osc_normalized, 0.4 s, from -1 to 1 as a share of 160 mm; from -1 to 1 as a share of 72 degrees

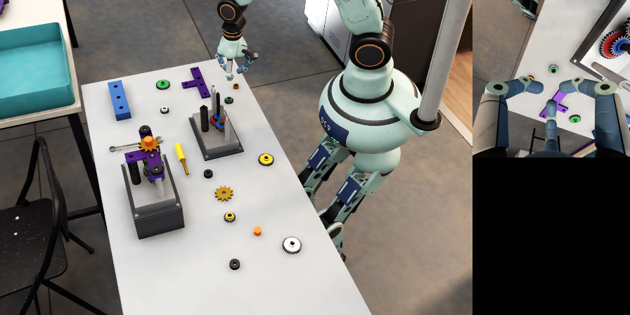R 277 -283 123, 0 0 -100, 98 -19 0, 28, tips 0 -22 133, 19 11 133, -19 11 133. Base. Camera 899 843 1147, -33 -58 -75, -87 49 1

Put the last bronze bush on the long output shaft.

[-0.253, -0.313, -0.341, 0.000, 0.000, 0.000, 0.60, 0.000, 0.000, 0.000, 0.000, 0.000, 0.000, 0.000, 0.000, 0.000, 0.000, 0.000, 0.000]
